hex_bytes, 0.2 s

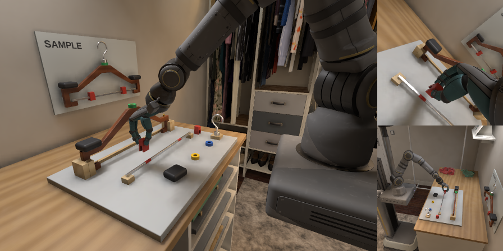R -133 222 502, -1 100 0, -88 0 47, 14, tips 12 26 104, 18 52 105, 4 52 106. Base. Camera 1166, 0 33 94, 100 0 0

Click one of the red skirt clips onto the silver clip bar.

7F07C58868087DF7D7FEC800800800800800800800800800800800800
